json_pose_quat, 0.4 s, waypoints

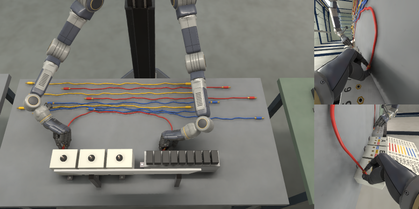R 672 -335 52, 77 0 -64, 3 100 4, 1, tips 14 36 124, 16 58 125, 7 45 64, -10 43 57, -22 42 52. L 679 117 12, 63 -38 -68, 48 88 -5, 1, tips 14 -36 123, 16 -59 125, 7 -45 63, -10 -43 56, -22 -42 51. Base. Camera 1076 81 1202, -47 1 -88, 1 100 0
{"right": {"position": [0.672, -0.335, 0.052], "rotation": [0.422, 0.021, 0.906, 0.012], "gripper": 0.001, "thumb": [0.014, 0.036, 0.124], "index": [0.016, 0.058, 0.125], "middle": [0.007, 0.045, 0.064], "ring": [-0.010, 0.043, 0.057], "little": [-0.022, 0.042, 0.052]}, "left": {"position": [0.679, 0.117, 0.012], "rotation": [0.384, 0.218, 0.889, -0.121], "gripper": 0.001, "thumb": [0.014, -0.036, 0.123], "index": [0.016, -0.059, 0.125], "middle": [0.007, -0.045, 0.063], "ring": [-0.010, -0.043, 0.056], "little": [-0.022, -0.042, 0.051]}, "base": [0.000, 0.000, 0.000]}

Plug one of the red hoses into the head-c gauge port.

{"right": {"position": [0.679, -0.334, 0.057], "rotation": [0.379, 0.033, 0.925, 0.000], "gripper": 0.000, "thumb": [0.016, 0.044, 0.122], "index": [0.016, 0.051, 0.123], "little": [-0.021, 0.041, 0.051]}, "left": {"position": [0.678, 0.118, 0.007], "rotation": [0.380, 0.219, 0.891, -0.119], "gripper": 0.000, "thumb": [0.015, -0.042, 0.121], "index": [0.017, -0.053, 0.123]}}
